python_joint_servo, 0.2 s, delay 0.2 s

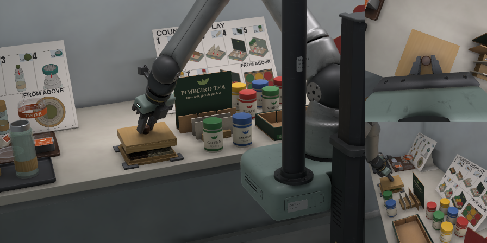R joints -15 36 48 123 -93 38 -72, 389 390 79, 47 21 -86, 41 -91 0, 25. Torso joints 487. Camera -1214 718 692, 90 -25 -35, -28 -96 -6
arm.servo_j([-0.264, 0.628, 0.829, 2.140, -1.628, 0.668, -1.256])
arm.gripper.move(0.025)
torso.move(0.487)

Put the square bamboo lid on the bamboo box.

arm.servo_j([-0.287, 0.638, 0.824, 2.163, -1.671, 0.675, -1.201])
arm.gripper.move(0.015)
